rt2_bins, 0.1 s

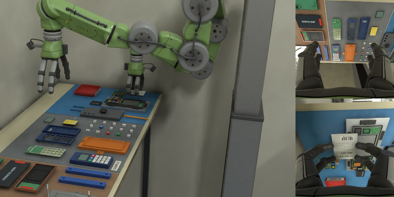R 371 -222 910, 1 1 -100, 0 100 1, 49, tips 18 -32 133, 18 33 134, -18 33 134, -18 -32 133. L 542 284 1110, 0 0 -100, 0 -100 0, 126, tips 18 74 147, 18 -74 147, -18 -74 147, -18 74 147. Base. Camera -27 1606 1616, 17 -92 -37, -98 -20 4

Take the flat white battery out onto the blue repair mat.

0 125 114 126 128 128 128 186 128 129 128 128 127 128 128 127 128 128 129 127 128 128 128 128 128 128 0 128 128 128 128 128 128 128 128 128 128 128 128 128 128 128
